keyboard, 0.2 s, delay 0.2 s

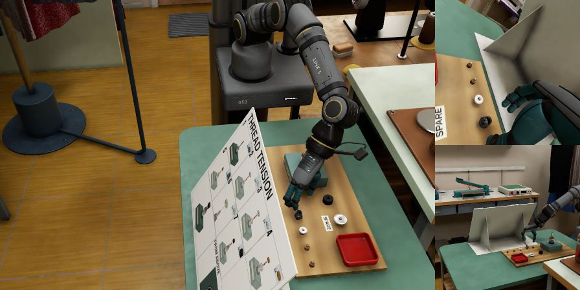R 182 765 660, 0 100 0, -76 0 -65, 45, tips 12 10 104, 20 68 106, 6 68 105. Base. Camera 840, -1 67 74, 100 2 0

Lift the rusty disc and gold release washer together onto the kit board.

> d11 r15 w41
